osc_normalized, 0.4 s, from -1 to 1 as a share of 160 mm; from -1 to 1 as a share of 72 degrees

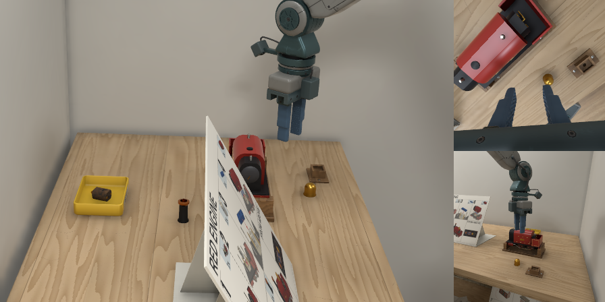R 380 -451 960, 0 0 -100, -84 -55 0, 36. Camera 975 747 1499, -33 -85 -40, -94 34 5

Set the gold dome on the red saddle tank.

[-0.265, 0.019, -0.356, -0.002, -0.005, 0.616, 0.35]
